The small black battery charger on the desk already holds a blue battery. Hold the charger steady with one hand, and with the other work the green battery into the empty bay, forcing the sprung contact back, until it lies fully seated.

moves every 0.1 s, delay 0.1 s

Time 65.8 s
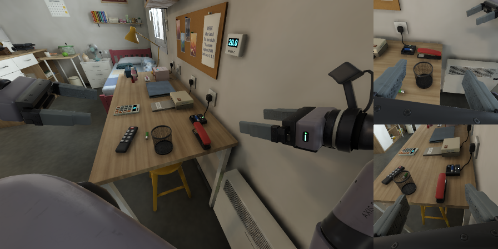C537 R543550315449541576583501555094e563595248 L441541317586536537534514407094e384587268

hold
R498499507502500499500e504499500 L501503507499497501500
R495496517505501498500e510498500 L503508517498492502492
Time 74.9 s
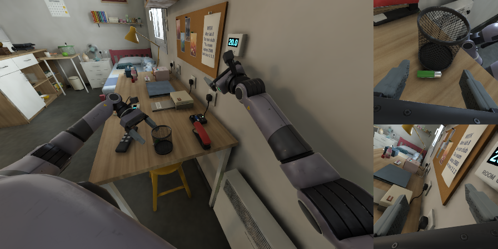C537 R531537386475500597576438519094e562562267 L460598349572559463455500411084e400577302

L507511494500490500500
L508515493500490500500
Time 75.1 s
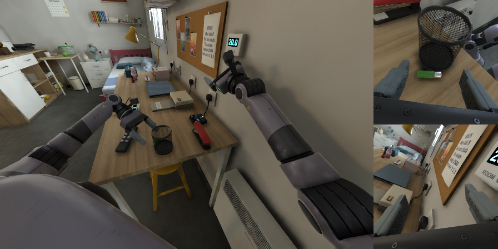C537 R531537386475500597576438519094e562562267 L460600349574559467459500409084e399577300

L506515495500493500500
L504513497500496500500
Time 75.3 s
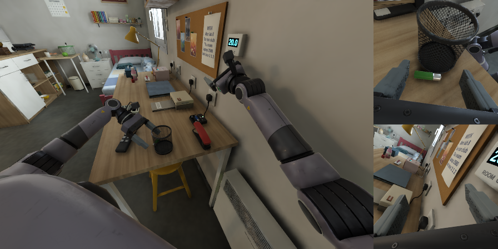C537 R531537386475500597576438519094e562562267 L462603347576559472465500406089e396579297

L503510498
L502507499
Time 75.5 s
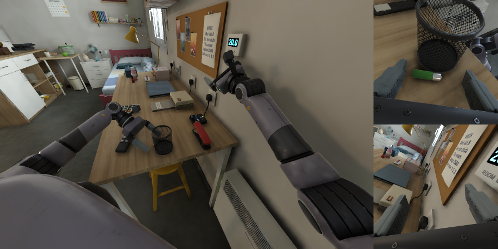C537 R531537386475500597576438519094e562562267 L463606347576559474467500406094e395581294

L501505500
hold
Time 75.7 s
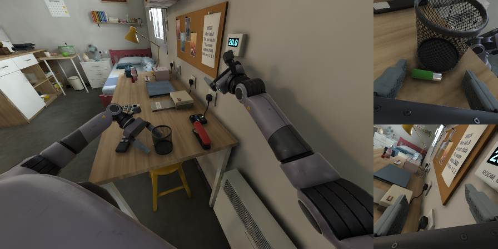C537 R531537386475500597576438519094e562562267 L463607346576559474467500406094e395581294

hold
hold
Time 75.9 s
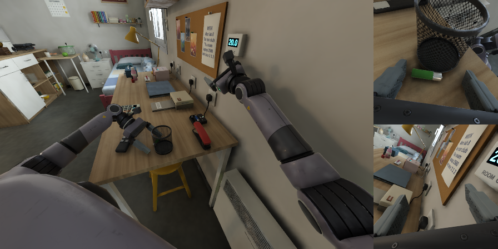C537 R531537386475500597576438519094e562562267 L463607346576559473467500406094e396581294

L500502500500500500460
L500502500500500500460
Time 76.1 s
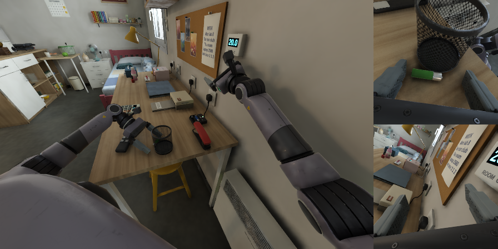C537 R531537386475500597576438519094e562562267 L463607346576559473467500406094e396581294

L500502500500500500460
hold
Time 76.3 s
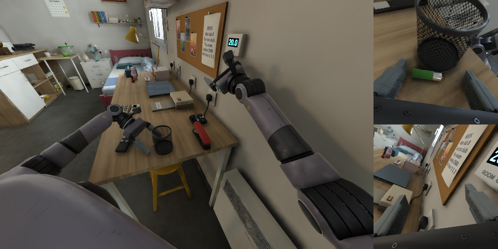C537 R531537386475500597576438519094e562562267 L463607347577559473467500406083e396581294

L500502500501500500460
L500502500500500500460
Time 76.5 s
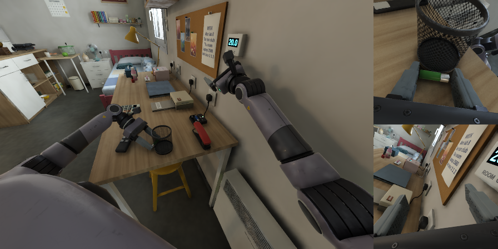C537 R531537386475500597576438519094e562562267 L463607347577558473467500406049e396581294

L500502500500500501490
L500502500500500501490
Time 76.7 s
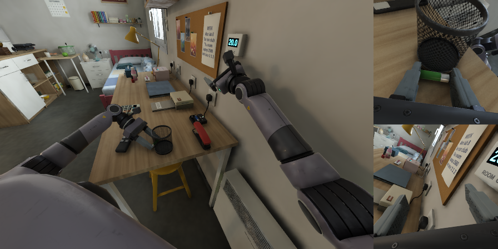C537 R531537386475500597576438519094e562562267 L463607347577558473467500406049e396581294

L500502500501500500490
hold
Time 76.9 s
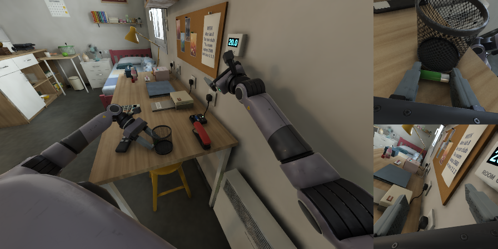C537 R531537386475500597576438519094e562562267 L463607347577558473467500406049e395581294

hold
L500502500500500501500
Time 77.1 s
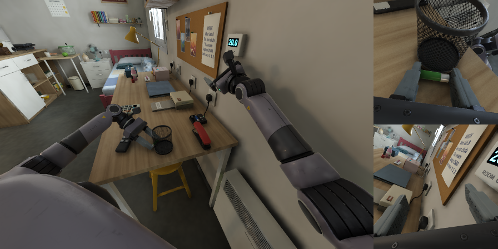C537 R531537386475500597576438519094e562562267 L463607347577558474467500406049e395581294

hold
hold
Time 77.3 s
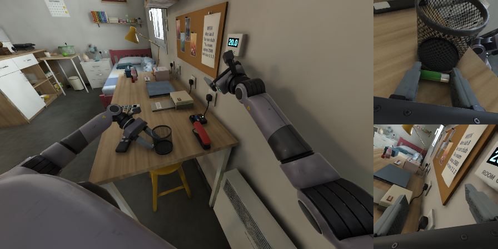C537 R531537386475500597576438519094e562562267 L463607347577559473467500405049e395581294

L497492507500499500500
L494483517500497500500
